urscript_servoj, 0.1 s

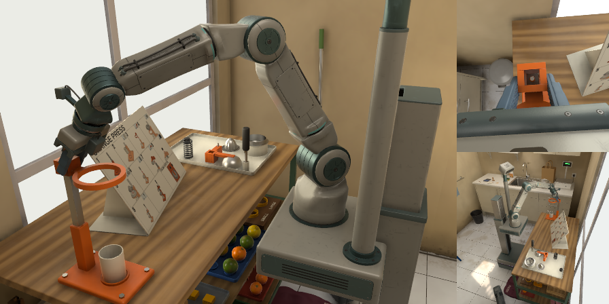R joints -43 25 4 83 -32 51 62, 560 387 308, 55 1 -84, 1 -100 -1, 40. Torso joints 489. Base. Camera -108 1010 702, 37 -84 -40, -92 -40 -1
servoj([-0.7436, 0.4343, 0.0731, 1.4543, -0.5635, 0.8986, 1.0776])
rq_move(163)
set_torso([0.489])
set_base([0.000, 0.000, 0.0000])

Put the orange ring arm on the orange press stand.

servoj([-0.7431, 0.4363, 0.0734, 1.4544, -0.5626, 0.8970, 1.0777])
rq_move(191)
set_base([0.000, 0.000, 0.0002])
